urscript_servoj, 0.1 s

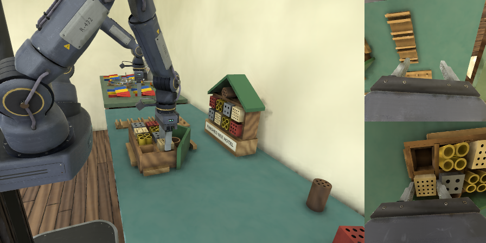R joints -12 43 0 111 -35 36 41, 422 -120 866, -1 0 -100, -1 100 0, 55. L joints 37 25 18 100 -33 53 -12, 425 393 938, 0 0 -100, 18 98 0, 80. Torso joints 541. Base. Camera 223 -757 1201, 36 87 -35, 93 -36 4
servoj([-0.2010, 0.7488, 0.0036, 1.9292, -0.6070, 0.6339, 0.7193]) # right
rq_move(128) # right
servoj([0.6493, 0.4445, 0.3155, 1.7486, -0.5837, 0.9224, -0.2025]) # left
rq_move(69) # left
set_torso([0.541])
set_base([0.000, 0.000, 0.0000])

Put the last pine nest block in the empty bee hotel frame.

servoj([-0.2025, 0.7211, 0.0155, 1.9261, -0.5922, 0.6658, 0.7072]) # right
rq_move(105) # right
set_base([0.000, 0.000, -0.0002])
